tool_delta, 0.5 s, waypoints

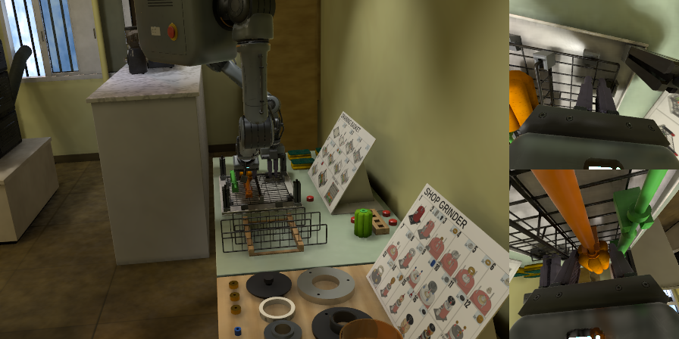R -66 679 1824, -6 75 66, -100 0 -10, 53. L 44 706 1898, 0 100 -1, 100 0 10, 12. Base. Camera 742, -2 34 94, 100 4 0

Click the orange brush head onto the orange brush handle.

R501500499500500500515 L500499513499500500500
